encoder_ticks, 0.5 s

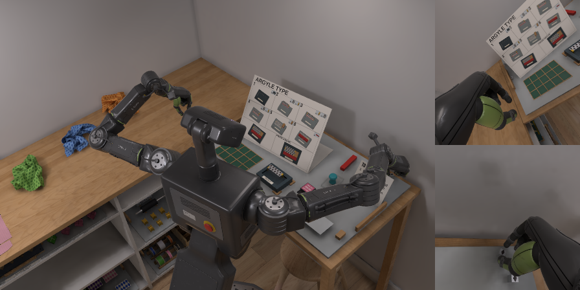R joints 84 37 -107 51 -116 45 -101, 693 -382 49, 14 15 -98, 74 -67 0, 8, tips 15 30 124, 15 63 125, 6 44 74, -10 40 66, -22 39 59. L joints 132 98 -95 122 -82 87 -169, 342 395 316, 0 -1 -100, -96 26 -1, 5, tips 15 -32 124, 16 -62 126, 6 -43 74, -10 -40 66, -21 -39 60. Torso joints 455. Base. Camera -663 -673 1438, 55 50 -67, 59 -80 -11
3003,2471,833,2630,734,2564,894,8,15,30,124,15,63,125,6,44,74,-10,40,66,-22,39,59,3546,3167,969,3434,1117,3037,127,5,15,-32,124,16,-62,126,6,-43,74,-10,-40,66,-21,-39,60,455,0,0,2048

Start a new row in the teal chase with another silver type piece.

2983,2464,832,2613,731,2539,890,9,15,31,125,15,64,125,6,44,74,-10,40,66,-21,40,59,3546,3168,969,3434,1117,3038,127,5,15,-33,124,16,-62,126,6,-43,74,-10,-40,65,-21,-39,60,455,0,0,2048
